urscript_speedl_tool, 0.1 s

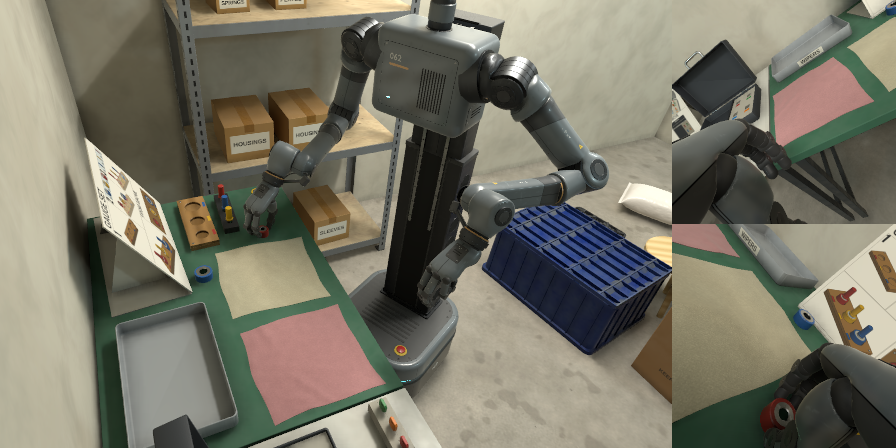R -170 893 1109, 0 100 0, -66 0 -75, 28, tips 17 26 123, 26 70 124, 6 70 124, -13 40 66. L 267 785 771, 0 100 -1, 78 1 63, 56, tips 17 -11 124, 27 -82 125, 6 -83 125, -13 -40 67. Base. Camera 915, 3 62 79, 100 -5 0

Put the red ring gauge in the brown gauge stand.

speedl(in_tool([0.000, 0.000, 0.000, 0.00, 0.00, 0.00]), a=5) # right
rq_move(228) # right
set_thumb([0.001, 0.038, -0.017]) # right
set_index([0.000, -0.024, -0.007]) # right
set_middle([0.000, -0.019, -0.011]) # right
set_ring([0.000, 0.000, -0.014]) # right
speedl(in_tool([0.000, 0.000, 0.000, 0.00, 0.00, 0.00]), a=5) # left
rq_move(107) # left
set_thumb([0.000, 0.000, 0.000]) # left
set_index([0.000, 0.000, 0.000]) # left
set_middle([0.000, 0.000, 0.000]) # left
set_ring([0.000, 0.000, 0.000]) # left
set_base([0.000, 0.000, 0.00])
